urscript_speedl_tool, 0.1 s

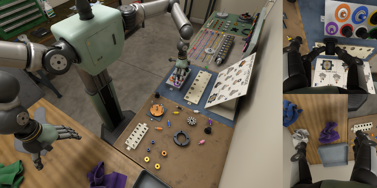R -338 525 170, 0 100 0, 62 0 79, 126, tips 0 -75 145, 23 74 147, 0 74 147, -23 74 147. L 249 754 760, 11 99 -9, 53 2 85, 21, tips 0 21 145, 23 -78 145, 0 -17 146, -23 -89 140. Base. Camera 1789, -5 78 62, 100 6 0

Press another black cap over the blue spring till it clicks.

speedl(in_tool([0.000, 0.000, 0.000, 0.00, 0.00, 0.00]), a=5) # right
rq_move(0) # right
set_thumb([0.000, 0.000, 0.000]) # right
set_index([0.000, 0.000, 0.000]) # right
set_middle([0.000, 0.000, 0.000]) # right
set_ring([0.000, 0.000, 0.000]) # right
speedl(in_tool([-0.094, -0.053, 0.105, -0.11, -0.64, -0.10]), a=5) # left
rq_move(243) # left
set_thumb([0.000, 0.000, 0.000]) # left
set_index([0.000, 0.000, 0.000]) # left
set_middle([0.000, 0.000, 0.000]) # left
set_ring([0.000, 0.000, 0.000]) # left
set_base([0.000, 0.000, 0.00])
